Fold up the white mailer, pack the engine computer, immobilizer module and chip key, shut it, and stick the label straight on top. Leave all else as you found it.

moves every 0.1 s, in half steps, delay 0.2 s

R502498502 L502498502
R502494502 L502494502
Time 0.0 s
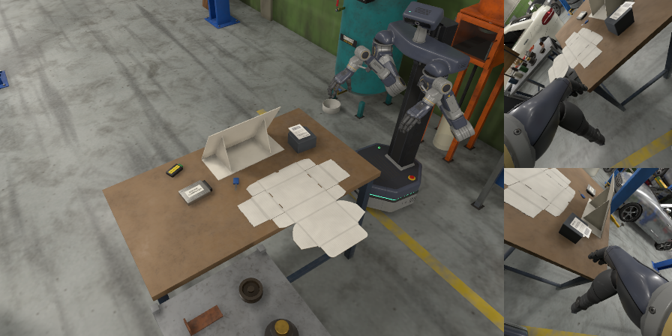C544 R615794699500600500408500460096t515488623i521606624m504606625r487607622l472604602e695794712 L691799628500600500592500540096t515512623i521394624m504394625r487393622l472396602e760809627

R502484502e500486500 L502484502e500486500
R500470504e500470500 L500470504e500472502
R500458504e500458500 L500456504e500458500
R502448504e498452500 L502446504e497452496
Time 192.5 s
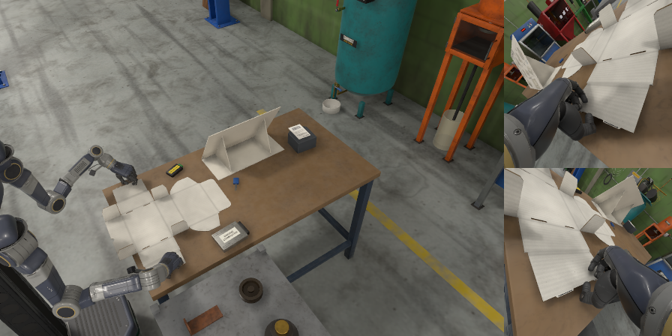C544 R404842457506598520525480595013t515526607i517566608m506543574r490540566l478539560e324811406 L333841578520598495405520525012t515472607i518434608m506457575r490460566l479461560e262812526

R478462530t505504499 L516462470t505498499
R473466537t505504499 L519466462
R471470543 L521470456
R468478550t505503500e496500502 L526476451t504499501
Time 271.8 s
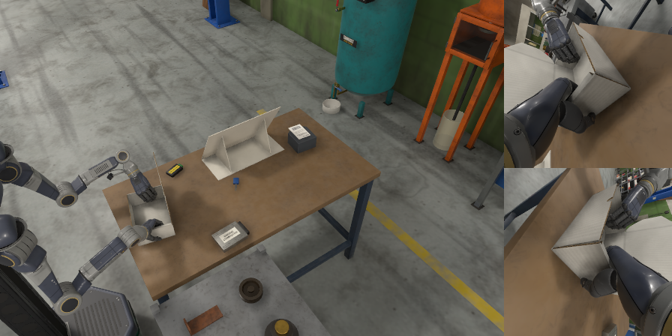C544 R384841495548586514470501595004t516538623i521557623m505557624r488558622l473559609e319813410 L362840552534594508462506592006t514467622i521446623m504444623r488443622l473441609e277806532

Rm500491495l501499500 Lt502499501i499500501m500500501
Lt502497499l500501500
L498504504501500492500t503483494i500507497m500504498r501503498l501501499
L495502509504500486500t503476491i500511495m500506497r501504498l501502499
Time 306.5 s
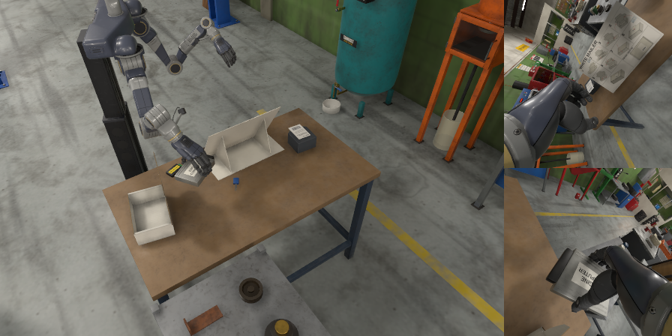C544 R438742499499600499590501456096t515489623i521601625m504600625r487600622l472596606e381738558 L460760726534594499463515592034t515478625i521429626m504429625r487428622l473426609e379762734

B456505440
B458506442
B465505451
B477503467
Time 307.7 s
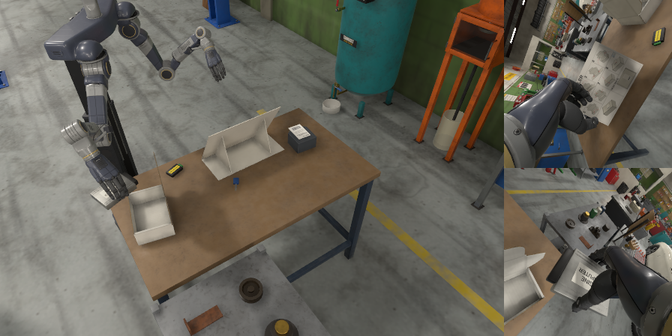C544 R367742479499600500576500435096t514490623i521601625m504600626r488601622l472596606e330739552 L445759694533594491487514598034t515478625i521429626m504429625r487428622l473426609e370762723

Rt500543502m500485501
hold
R497498506500498500500
R495526524500488500500
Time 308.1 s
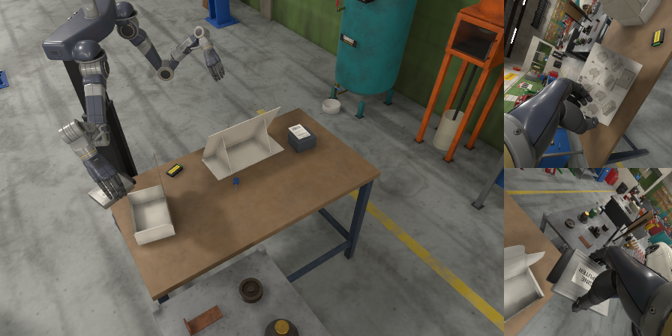C544 R367742480499600500576500435096t514490623i521601625m504600626r488600622l472596606e330739552 L445759694533594491487514598034t515478625i521429626m504429625r487428622l473426609e370762723

R496558546500474500500
R499576556500466500500
R501576557500466500500
R501578557500466500500
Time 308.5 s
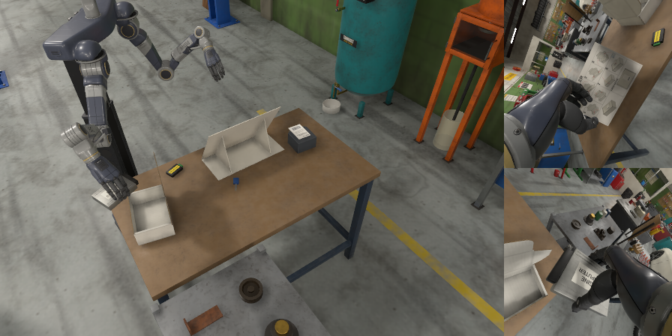C544 R367751486499600500584500446096t514490623i521601625m504600626r488600622l472596606e329746558 L444759694533594491487514598034t515478625i521429626m504429625r487428622l473426609e370762723

R501578555500466498500
R501576555500466498500
R499576556500466500500t501543502m500485500r500491502
R499578556500466500500
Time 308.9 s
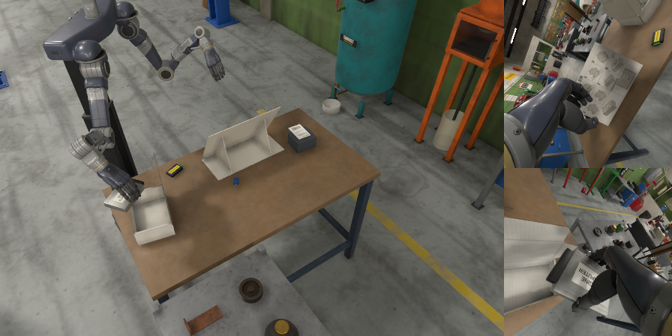C544 R368769497500600499595500469096t514490623i521601625m504600626r488600622l472596606e327756568 L445759694533594491487514598034t515478625i521429626m504429625r487428622l473426609e370762723

R501578557500466500500
R501578555500466500500r500493501
R501576555502466500500
R501576555502466500500
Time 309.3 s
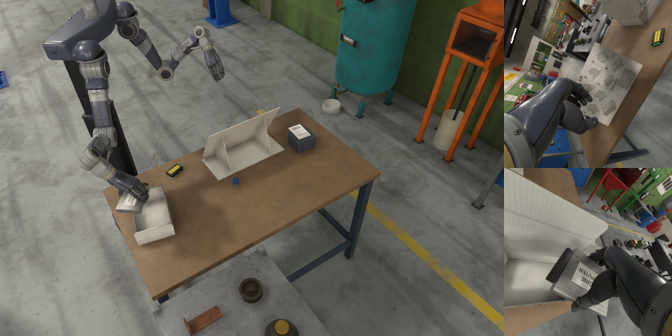C544 R368787509500600499600500495096t515490624i521601625m504600626r487600622l472596606e326762578 L445759694533594491487514598034t515478625i521429626m504429625r487428622l473426609e370762723

R501576557500466500500
R501576557500466500500
R502574553500468500500
R500546534500480500500
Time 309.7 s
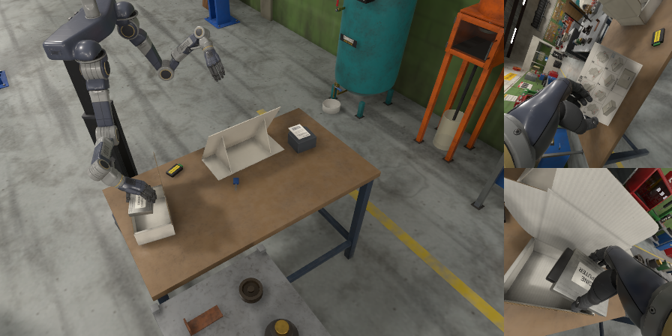C544 R369805520500600500598500521096t515490624i521601625m504600626r487600622l472596606e325765584 L445759694533594491487514598034t515478625i521429626m504429625r487428622l473426609e370762723

R498512514
hold
R498494502
R498500502
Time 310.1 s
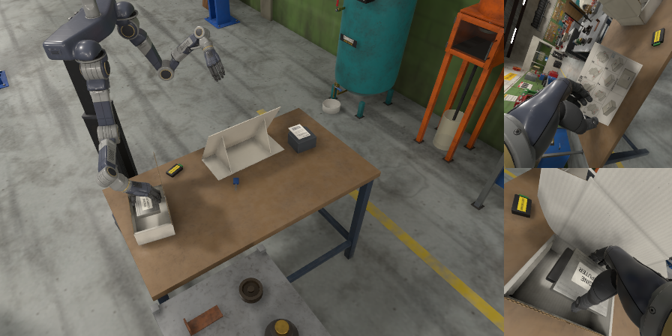C544 R369814526500600500595500533096t515490624i521601625m504600626r487600622l472596606e325766586 L445759694533594491487514598034t515478625i521429626m504429625r487428622l473426609e370762723

R500532502500498500500t498543501i500481502
R500568500
R498580500498498500500
R498572502
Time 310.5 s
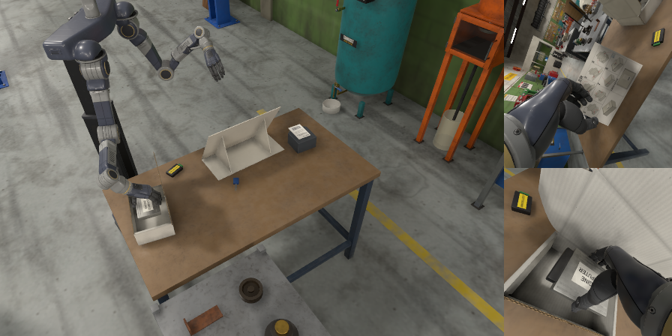C544 R370822526499600501594500533096t515490624i520601625m504600626r487600622l472596606e325766586 L445759694533594491487514598034t515478625i521429626m504429625r487428622l473426609e370762723

R498556504
R498542502
R498530502
R498522502e495494487
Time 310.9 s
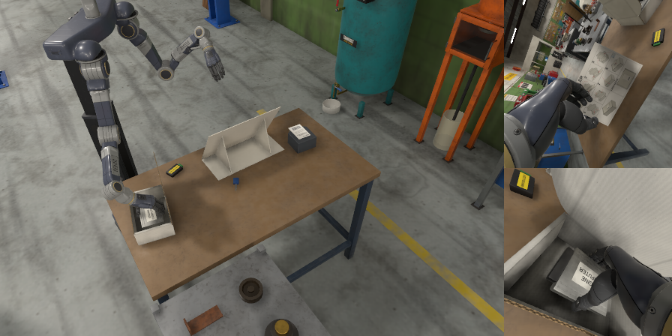C544 R369836526499600500594500534096t515490624i520601625m504601626r487601622l472596606e326765584 L445759694533594491487514598034t515478625i521429626m504429625r487428622l473426609e370762723

R498510502e495496491
R498504502t498534503i500485503m500487501r501493501e498500496
Rt499513502i500494501m500495500r500497501
Rt500499500i500501500m500501500r500501500
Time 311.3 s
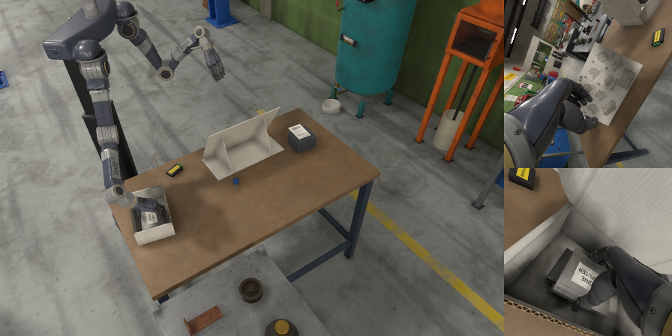C544 R370839526500600499594501534096t515490623i521601625m504601626r487601622l472596606e326764582 L445759694533594491487514598034t515478625i521429626m504429625r487428622l473426609e370762723

Rt500498500i500502500m500502500r500502500l500502499
Rt500498499i500502500m500503500r500503500l500503499
Rt500498499i500503499m500504499r500504499l500504498
Rt500496498i500506497m500506498r500506498l501504497
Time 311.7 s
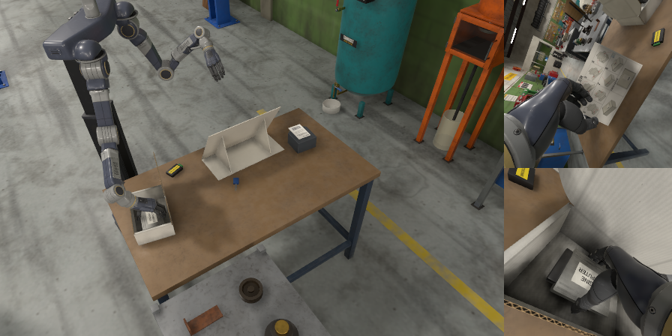C544 R370839526500600499594501534096t515487623i521604625m504603626r487603622l472598605e325764582 L445759694533594491487514598034t515478625i521429626m504429625r487428622l473426609e370762723

Rt500497499l500504497
Rt500499499i500503498
Rt500501500i501500500l499505497
Ri500499501r500501500
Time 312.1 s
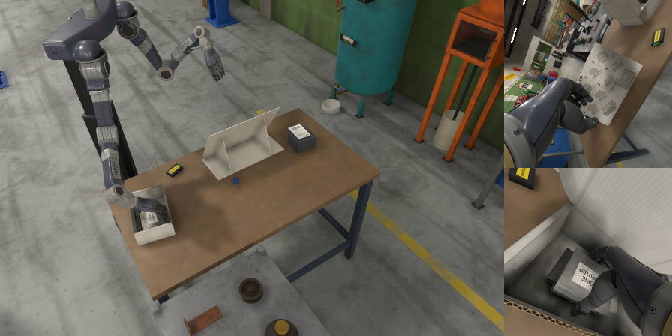C544 R369840526500600500594501534096t515483621i521610622m504609624r487609620l473600605e326764582 L445759694533594491487514598034t515478625i521429626m504429625r487428622l473426609e370762723

Rt501501501
Rt501500500l500503498
R498496502t500501500
R498478502t499500500
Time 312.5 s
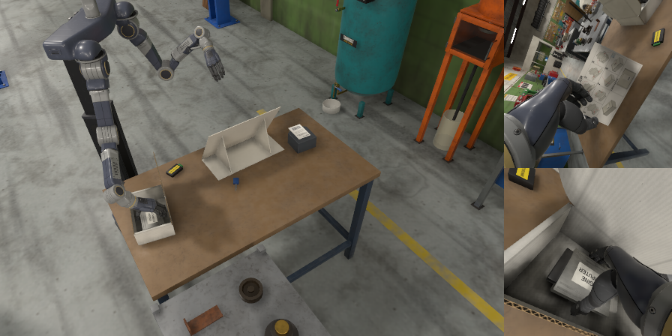C544 R369840526500600500594501534096t516485622i521609623m504609624r487610620l473601604e326764582 L445759694533594491487514598034t515478625i521429626m504429625r487428622l473426609e370762723

R498456502
R500428502
R500404504
R498392502
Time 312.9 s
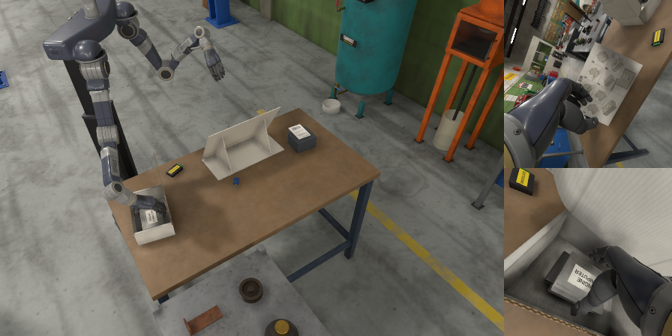C544 R369831526500600499594501534096t515485622i521609623m504609624r487610620l474601604e325765585 L445759694533594491487514598034t515478625i521429626m504429625r487428622l473426609e370762723

R498396502
R498432502502500500500
R498474502
hold
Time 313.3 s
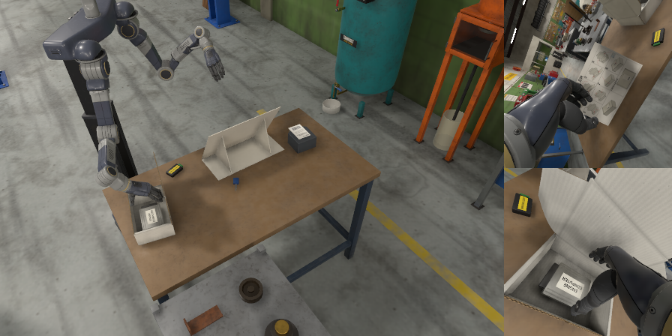C544 R369811526500600499594501534096t515485622i521609623m504609624r487610620l474601604e324766586 L445759695533594491487514598034t515478625i521429626m504429625r487428622l473426609e370762723

hold
hold
hold
Rl499505497
Rt500501500i500499500
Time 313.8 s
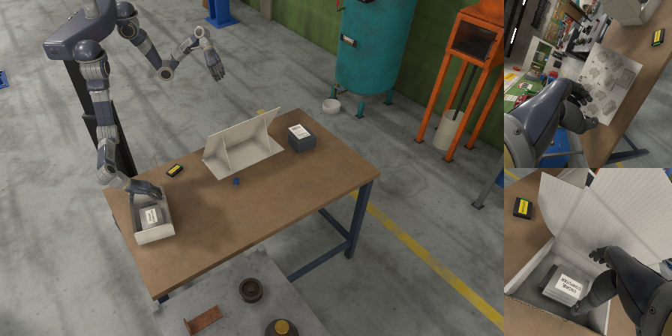C544 R369810526500600500594500534096t515485622i521609623m504609624r487610620l474602603e324766586 L445759694533594491487514598034t515478625i521429626m504429625r487428622l473426609e370762723

Rt500502501i500498501m500499501r500499500
Rt500502501i500498501m500498501r500498501l498504498
Rt500502501i500498501r500497501l499502499
Rm500498501
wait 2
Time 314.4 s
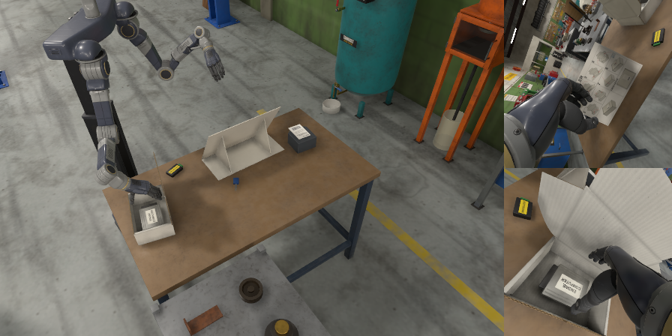C544 R369810526500600500594500534096t515487623i521606624m504607625r487607621l472605602e324766586 L445759694533594491487514598034t515478625i521429626m504429625r487428622l473426609e370762723

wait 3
R501462474500504500500t500511502i500490502m500494500r500493500l500495503 L476518469500492504500t500505500i500495500m500495500r500495500l500495500
R502426448500510500500t500517502i500484502m500488500r500487500l500491505 L455538436499484508500t500513500i500487500m500487500r500487500l500487500
R502410436500512498500t500515501i500486501m500488500r500488500l500491505 L447546423499482508500t500520500i500480500m500481500r500481500l500484499
R499412439500512498500t500511500i500490500m500488500r500488500l500490504 L445546423499482508500m500485500r500485500l500488499
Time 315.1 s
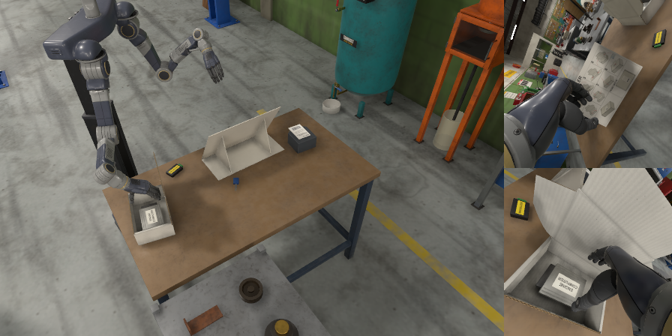C544 R370802520499600500595501530085t515497625i521596626m504600625r487599621l472600605e325763580 L440763688530595492481514597045t515483625i521423626m504423626r487423622l473420609e364765721

R501408444500512500500t500510500i500491500m500488500r500487500l500490503 L447546423499482508500
R504406450500512500500t500504500i500498500m500489500r500495500l500490502 L449546425499482508500
R506404454500512500500t500503500i500497500m500495500r500495500 L448546427497482508500l500498499
R507404459500512500500t500502500i500498500m500497500 L448546427497482508500
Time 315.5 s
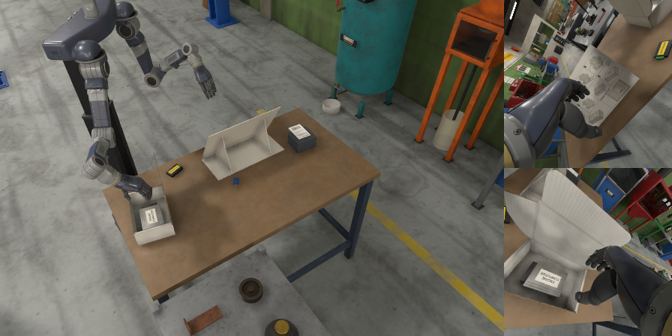C544 R370783507500600500598500522059t515510625i521584626m504584625r487585621l472587609e327755567 L428774671525597496467513593076t515499625i521408626m504408626r487408622l473408608e350769717

R512400469500512500500m500499500e508456453 L446546427499482508500
R518398486500514500500i500500499m500499500e509460463 L446546427499482508500
R529404514498514500500t501512498i500494499m500496499 L448546427499482508500l500501501
R536416535498510500500t500504500i500498500m500499500 L448546427497482508500
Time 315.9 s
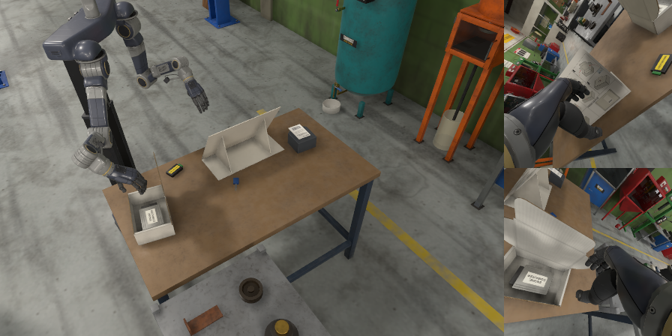C544 R373762500500600500599500512055t515512625i521582626m504581626r487582621l472584609e329746557 L417784654519598498453511588076t515499625i521408626m504408626r487408622l472406607e340771718

R524450531500506500500t500497500i501500500m500501500 L448546427497482508500l500500501
Ri500502500 L448548427499482508500
Rt500496500i500501500 L451548425499482508500
L451548423497482508500
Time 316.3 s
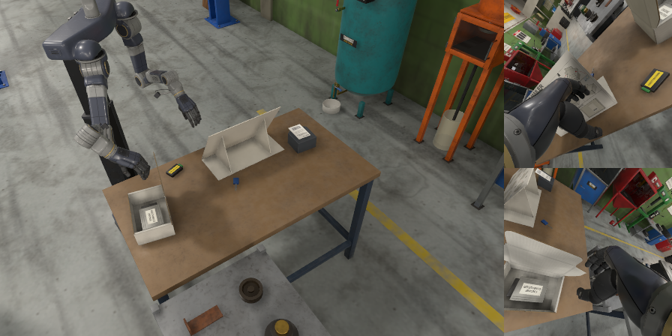C544 R379750505500600500600500507052t515514624i521581625m504581625r487582621l472584609e332744557 L406795638513599500441508580076t515499625i521408626m504408626r487408622l473407608e340771718

L453548424497482508500
L455548426497482508500
L457550426497482508500
L457550424497482510500
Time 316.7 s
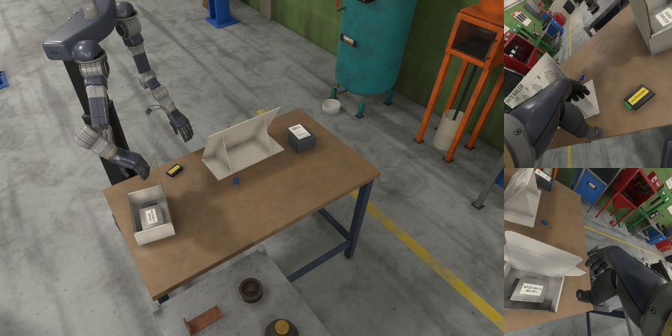C544 R379750505500600500600500507054t515513624i521581625m504581625r487582621l472584609e332744557 L396806621508600501430505572076t515499625i521408626m504408626r487408622l473407608e347770713

L457550424497482510500
R498498502 L460546429497482508500
L475526457
L489506489500496502500
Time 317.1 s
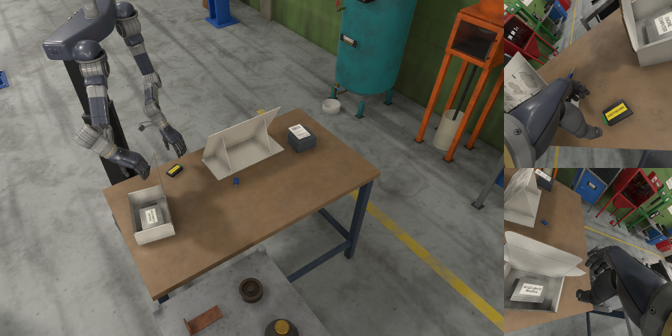C544 R379750505500600500600500507054t515513624i521581625m504581625r487582621l472584609e332744557 L387817604501600500421501562076t515499625i521408626m504408626r487408622l473407608e354766700

L498498504
hold
L500498504498500500500
hold
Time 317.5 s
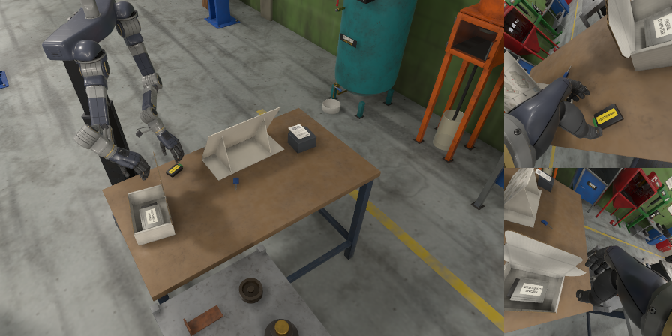C544 R379750505500600500600500507054t515513624i521581625m504581625r487582621l472584609e332744557 L385818603500600500420500560076t515499625i521408626m504408626r487408622l473407608e355765698

L498524500
L496566500
L494588501
L496582503
